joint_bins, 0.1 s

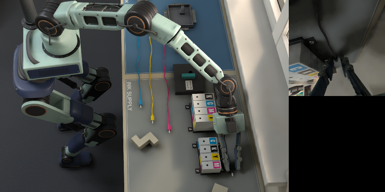R joints 28 66 -15 54 -39 40 -90, 579 -576 25, 1 -72 -69, 100 -5 7, 23. Torso joints 244. Base. Camera 196 -1036 1275, 9 53 -84, 99 -16 0

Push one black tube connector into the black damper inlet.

128 128 128 128 128 128 128 0 128 128 128 128
